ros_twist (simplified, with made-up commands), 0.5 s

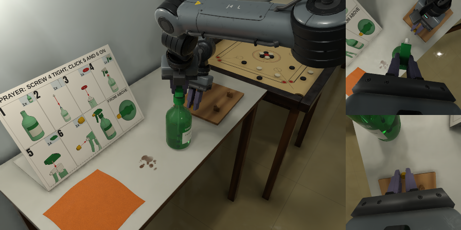R 397 -73 63, 20 22 -96, 71 -71 -1, 16. L 479 49 230, -9 -37 -93, -97 23 0, 23. Base. Camera 643 749 705, -16 -76 -63, -98 20 0

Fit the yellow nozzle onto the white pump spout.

right_twist: {linear: {x: 0.045, y: 0.011, z: 0.102}, angular: {x: 0.89, y: -0.31, z: 0.38}}
right_gripper: {position: 0.000}
left_twist: {linear: {x: 0.001, y: -0.001, z: 0.003}, angular: {x: 0.00, y: 0.00, z: 0.00}}
left_gripper: {position: 0.000}
cmd_vel: {linear: {x: 0.000, y: 0.000}, angular: {z: 0.000}}
